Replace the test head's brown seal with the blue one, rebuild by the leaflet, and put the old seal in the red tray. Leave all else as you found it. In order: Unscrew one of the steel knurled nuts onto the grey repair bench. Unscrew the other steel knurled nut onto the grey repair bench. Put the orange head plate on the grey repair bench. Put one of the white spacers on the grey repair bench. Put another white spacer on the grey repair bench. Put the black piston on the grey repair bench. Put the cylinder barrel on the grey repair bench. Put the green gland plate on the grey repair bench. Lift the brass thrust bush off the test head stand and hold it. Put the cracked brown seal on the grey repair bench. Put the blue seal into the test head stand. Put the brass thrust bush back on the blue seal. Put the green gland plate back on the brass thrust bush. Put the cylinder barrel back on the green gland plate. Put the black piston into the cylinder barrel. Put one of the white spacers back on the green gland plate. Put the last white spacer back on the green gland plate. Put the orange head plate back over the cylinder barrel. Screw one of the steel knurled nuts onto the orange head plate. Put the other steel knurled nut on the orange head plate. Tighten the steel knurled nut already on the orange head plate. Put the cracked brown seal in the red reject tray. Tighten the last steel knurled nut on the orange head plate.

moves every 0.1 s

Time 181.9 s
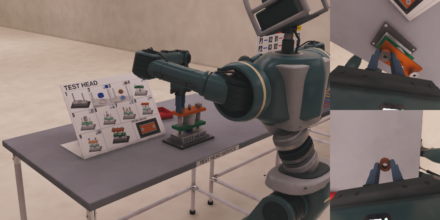C517 R591633691500600501567501426028e665565682 L516618636500600500551500586029e485557568

L500500501500559500500
L500500501500559500500
L500500501500558499500e499503499
L500500502500558499500
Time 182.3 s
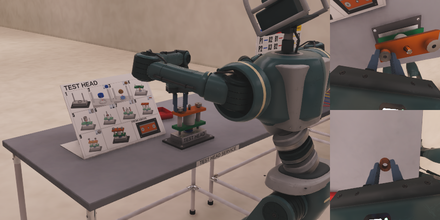C517 R591633691500600501567501426028e665565682 L516618636500600500599500515029e484559568

L500500502500559500500
L500500502500559500500
L501500502500559499500e500504501
L501500502500559499500
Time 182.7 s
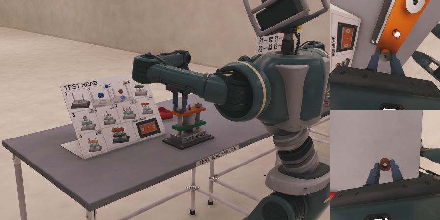C517 R591633691500600501567501426028e665565682 L516618636499600500580500441029e484561568

L501500501500559499500
L501500501500559499500e500503501
L502500501500559499500
L502500501500559499500
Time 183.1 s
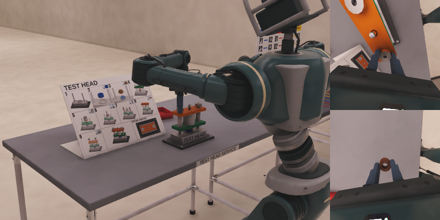C517 R591633691500600501567501426028e665565682 L516618636499600500493500400029e484563568

L502500501500559499500e500501500
L502500500500559499500
L502500500500559500500
L502500500500559500500
